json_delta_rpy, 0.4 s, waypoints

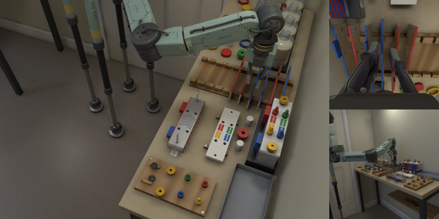R 795 71 103, 3 2 -100, -90 -44 -4, 20. Base. Camera 1169 -644 889, -48 40 -78, 65 76 -1

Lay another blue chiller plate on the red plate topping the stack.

{"arm": {"position": {"x": 3.9, "y": 5.6, "z": -22.5}, "rotation": {"roll": -1.1, "pitch": 1.5, "yaw": 0.0}}, "base": {"forward": 0.0, "left": -0.2, "turn_left": 0.0}}
